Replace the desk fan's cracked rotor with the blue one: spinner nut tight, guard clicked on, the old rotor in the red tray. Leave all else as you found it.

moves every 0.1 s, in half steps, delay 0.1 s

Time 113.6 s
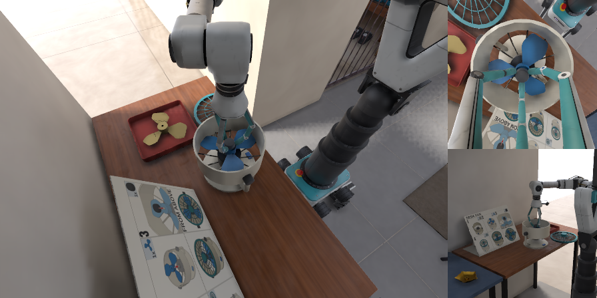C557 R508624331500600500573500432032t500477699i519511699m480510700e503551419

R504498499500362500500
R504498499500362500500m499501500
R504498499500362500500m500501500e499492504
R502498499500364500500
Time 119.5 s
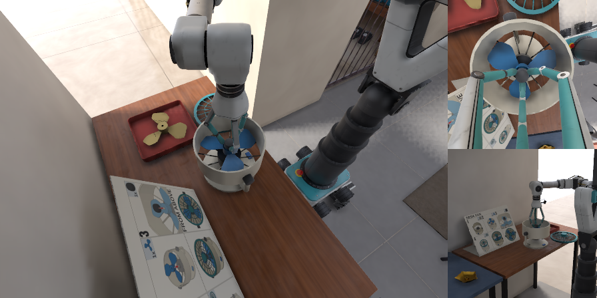C557 R508624331500600500589500455025t500480699i516509699m484510699e503551419

R502496499500636500500
R502496499500630500500e501504504
R502496499500592500500t500508498i490496497m509490496
hold
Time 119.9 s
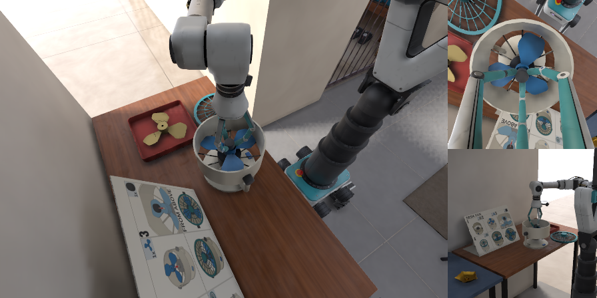C557 R508624331500600500539499408025t500480699i516509698m484509699e504552419

hold
Rt500509498
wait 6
R502496499500498500500t500504499i495497499m505495499
R502496499500488500500t500499500i500499500m500500501
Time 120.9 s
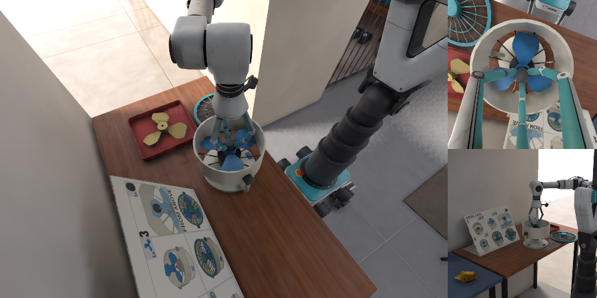C557 R508624331500600500529499404026t500480699i516509699m483509699e504552419

R502496499500452500500i501500500m499500500
R502498499501412502500t500499500i501501500m499501500
R502498499501386502500t500498500i502501500m498501499
R504498499500378500500t500497500m498502500
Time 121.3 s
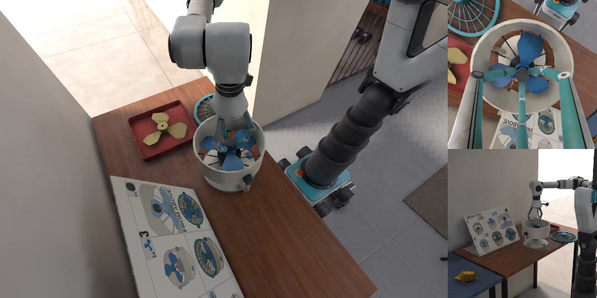C557 R508624331500600500559500419030t500478699i519511699m481510700e504551419

R504498499500376500500i502500500m498501500
R504498499500374500500i501500500m498501500
R504498499500374500500i502501500e499490503
R504498501500374500500m499501500
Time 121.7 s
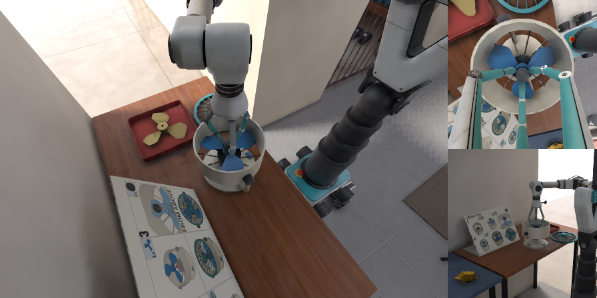C557 R508624331501600500596499472035t500475699i520511699m479511700e503551419

R503498501500374500500t500499500
R502496499500374500500
R502496499500374500500
R504498499500376500500
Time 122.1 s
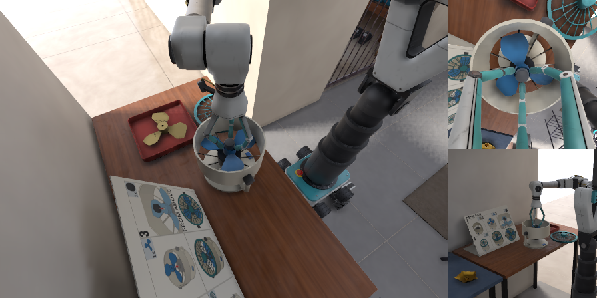C557 R508624331501600500588499547037t500475699i522512699m478512699e503549419

R504498499498376501500
R504498501498374501500e499490504
R503498501500374500500
R502498499501374502500
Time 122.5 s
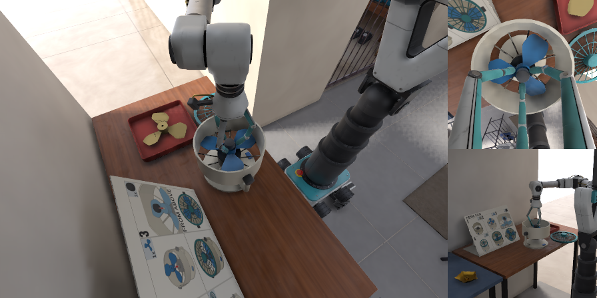C557 R508624331500600500531500595037t500474699i522512699m478512699e503549419

R501496497500376500500
R504498499500374500500
R504498501500374500500
R504498501500374500500
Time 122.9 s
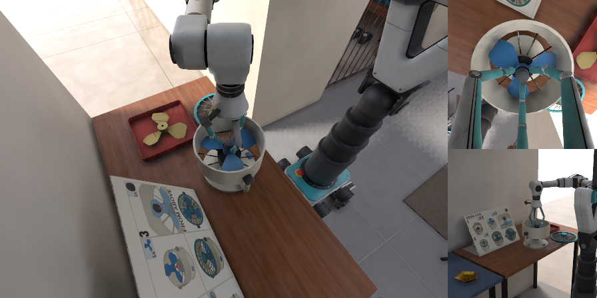C557 R508624331500600500448500585037t500474699i522512699m478512699e503547419

R502498499500376500500
R502498499500382500500e500492506
R502498499500418500500
R502496499500458500500
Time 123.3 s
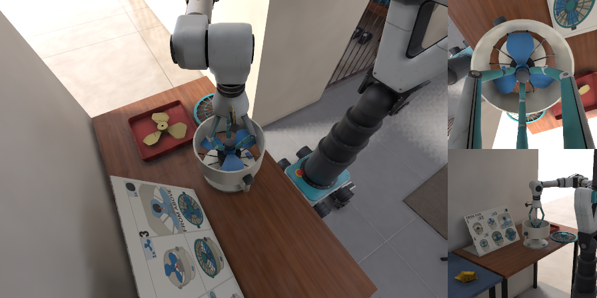C557 R508624331500600500407500536037t500474699i522512699m478512699e503547419

hold
hold
hold
hold
